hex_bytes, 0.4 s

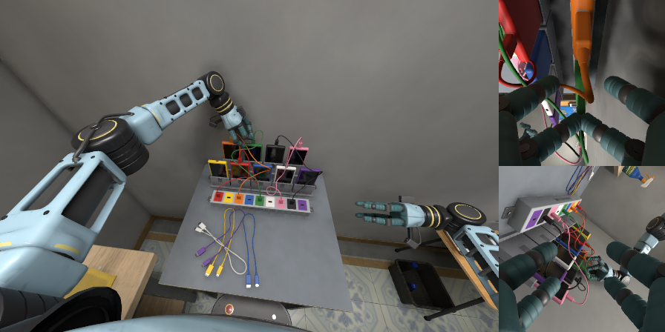R 351 471 238, -96 21 21, -29 -78 -55, 41, tips 19 -29 131, 19 29 131, -19 29 131, -19 -29 131. L -6 400 499, 50 86 -6, 11 0 99, 38, tips 19 27 131, 19 -27 131, -19 -5 127, -19 4 127. Base. Camera 622, 0 74 67, 100 0 0

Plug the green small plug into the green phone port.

800805805800800800A148008008008008008008008008008008008007F97F97AE7F07DD802A8080081B8008007F280280066588980099E885800800800
